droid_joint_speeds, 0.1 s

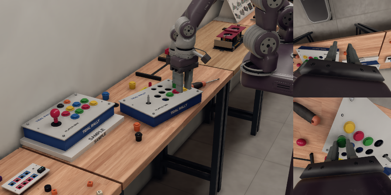R joints -28 47 27 70 -1 36 3, 476 28 98, 1 -1 -100, -42 91 -1, 26. L joints 42 -2 33 116 0 33 -62, 274 379 246, 0 0 -100, 34 94 0, 32. Torso joints 838. Base. Camera -302 1646 893, 45 -78 -44, -87 -50 -1

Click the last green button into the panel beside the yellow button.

[-0.01, 0.11, 0.04, -0.05, 0.00, -0.10, 0.01, 1.00, 0.00, 0.00, 0.00, 0.00, 0.00, 0.00, 0.00, 0.66, 0.000, 0.000, 0.000, 0.00]
